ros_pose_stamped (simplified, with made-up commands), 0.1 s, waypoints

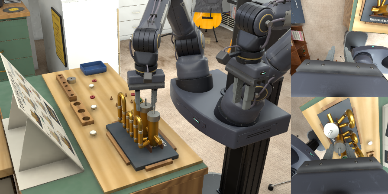R 422 116 1010, 0 0 -100, 95 -30 0, 38. L 267 378 1124, -1 0 -100, 0 -100 0, 29. Base. Camera 856 996 1583, -39 -79 -48, -90 44 1
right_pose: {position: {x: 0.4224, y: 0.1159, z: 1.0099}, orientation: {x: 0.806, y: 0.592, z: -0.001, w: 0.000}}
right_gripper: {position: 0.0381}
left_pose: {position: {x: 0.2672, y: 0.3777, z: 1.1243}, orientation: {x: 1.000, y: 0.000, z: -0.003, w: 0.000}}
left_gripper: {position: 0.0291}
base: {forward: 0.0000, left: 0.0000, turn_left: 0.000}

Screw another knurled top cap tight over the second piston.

right_pose: {position: {x: 0.4223, y: 0.1161, z: 1.0093}, orientation: {x: 0.927, y: 0.375, z: -0.002, w: 0.000}}
right_gripper: {position: 0.0308}
left_pose: {position: {x: 0.2670, y: 0.3775, z: 1.1245}, orientation: {x: 1.000, y: 0.000, z: -0.001, w: 0.000}}
